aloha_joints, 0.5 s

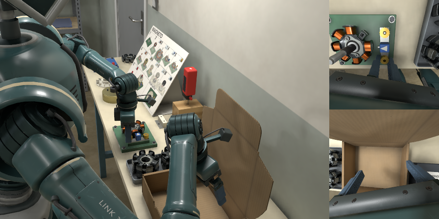R joints 46 50 -53 129 -127 93 49, 417 -178 148, 36 10 -93, 26 -97 0, 110. L joints 52 62 -78 127 -118 83 52, 322 231 46, 1 0 -100, -23 -97 0, 19. Torso joints 474. Base. Camera 95 -741 720, 30 82 -49, 94 -33 3
[0.902, 1.079, -1.368, 2.220, -2.061, 1.445, 0.907, 0.18, 0.806, 0.873, -0.919, 2.248, -2.225, 1.621, 0.850, 1.00, 0.474, 0.000, 0.000, 0.000]

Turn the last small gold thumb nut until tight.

[0.926, 1.082, -1.392, 2.219, -2.053, 1.437, 0.797, 0.27, 0.808, 0.873, -0.918, 2.249, -2.222, 1.622, 0.850, 1.00, 0.473, 0.000, 0.000, 0.000]
